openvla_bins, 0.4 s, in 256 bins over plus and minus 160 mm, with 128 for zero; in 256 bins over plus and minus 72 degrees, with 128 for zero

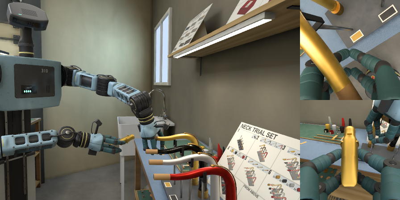R -125 192 949, 90 23 38, 38 5 -92, 18, tips 19 -18 130, 19 17 130, -19 5 125, -19 -5 125. L 28 207 920, 29 91 28, -47 39 -79, 0, tips 19 6 130, 19 -8 130, -19 -5 130, -19 9 130. Base. Camera 427, 1 -100 -7

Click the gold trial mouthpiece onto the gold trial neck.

128 128 128 128 128 128 7 128 128 128 128 127 128 128 128 128 128 128 128 125 131 132 130 133 128 0 128 128 128 128 128 128 128 128 128 128 128 128 128 128 128
